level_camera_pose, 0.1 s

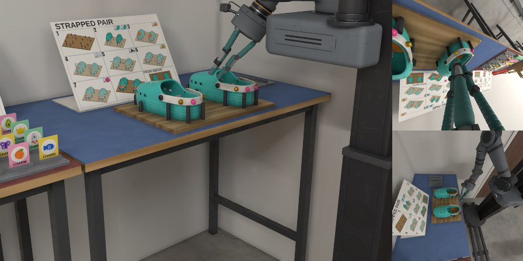R 57 301 1420, -57 82 4, 27 23 -93, 16. Base. Camera 449, 0 32 95, 100 0 0
R514575605443582504527523407016 B500500500

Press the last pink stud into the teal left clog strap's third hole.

R512581596437578506508514401010
